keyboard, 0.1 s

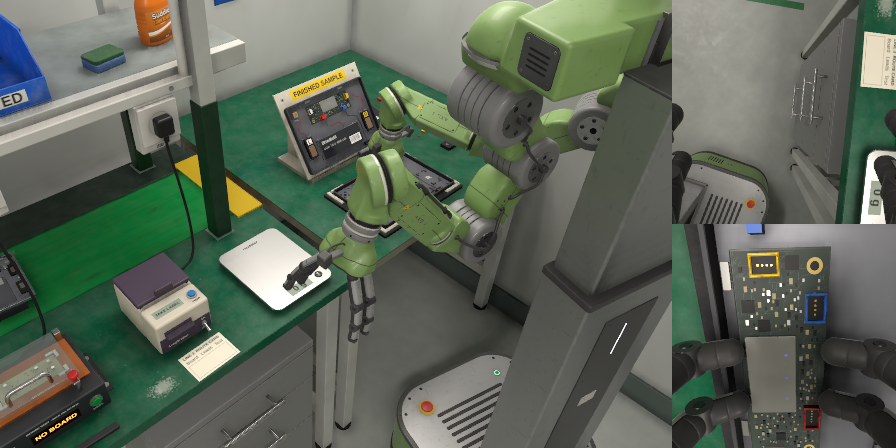R 149 968 1313, -8 99 10, 69 12 -71, 44, tips 18 -31 132, 18 30 131, -18 30 131, -18 -30 131. L 7 779 687, -32 93 -21, -75 -11 66, 126, tips 18 74 147, 18 -74 147, -18 -74 147, -18 74 147. Base. Camera 1746, 2 65 76, 100 -3 0

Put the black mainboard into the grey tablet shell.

R> f2 x15
